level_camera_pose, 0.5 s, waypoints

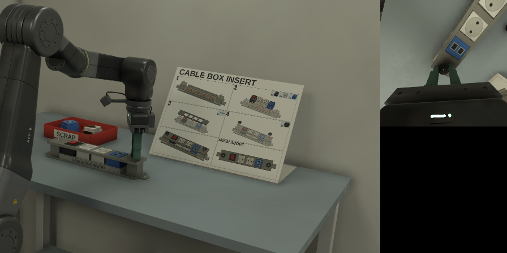R -115 437 1385, 1 100 0, -20 0 98, 24. Base. Camera 1352, 2 24 97, 100 -8 0
R471609596501600500480500598024 B500500500

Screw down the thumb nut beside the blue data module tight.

R471609596500600501580500560000
